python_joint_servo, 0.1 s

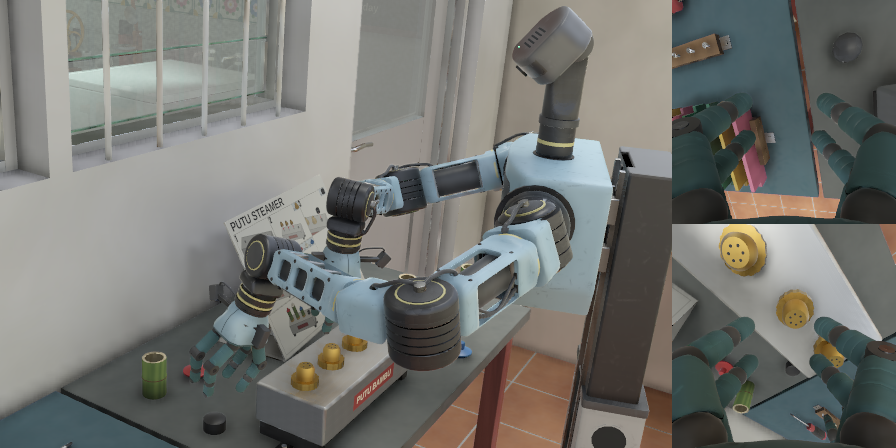R joints 70 -5 -75 87 -116 103 143, 390 118 187, 8 2 -100, -53 85 -3, 47, tips 19 -31 131, 19 32 131, -19 31 131, -19 -32 131. L joints 67 67 -75 109 -118 78 -77, 517 329 153, 32 12 -94, -47 -84 -27, 51, tips 19 34 131, 19 -33 131, -19 -34 131, -19 34 131. Torso joints 738. Base. Camera 119 1395 826, 20 -92 -33, -97 -23 7
right.servo_j([1.226, -0.096, -1.312, 1.512, -2.028, 1.801, 2.500])
right.gripper.move(0.047)
right.move_thumb(0.019, -0.031, 0.131)
right.move_index(0.019, 0.032, 0.131)
right.move_middle(-0.019, 0.031, 0.131)
right.move_ring(-0.019, -0.032, 0.131)
left.servo_j([1.177, 1.167, -1.311, 1.896, -2.068, 1.357, -1.351])
left.gripper.move(0.051)
left.move_thumb(0.019, 0.034, 0.131)
left.move_index(0.019, -0.033, 0.131)
left.move_middle(-0.019, -0.034, 0.131)
left.move_ring(-0.019, 0.034, 0.131)
torso.move(0.738)
base.move(0.000, 0.000, 0.000)

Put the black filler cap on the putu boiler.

right.servo_j([1.359, -0.004, -1.351, 1.593, -1.922, 1.758, 2.178])
right.gripper.move(0.046)
right.move_index(0.019, 0.031, 0.131)
right.move_ring(-0.019, -0.031, 0.131)
left.servo_j([1.156, 1.036, -1.288, 1.754, -2.010, 1.407, -1.020])
left.gripper.move(0.052)
left.move_index(0.019, -0.034, 0.131)
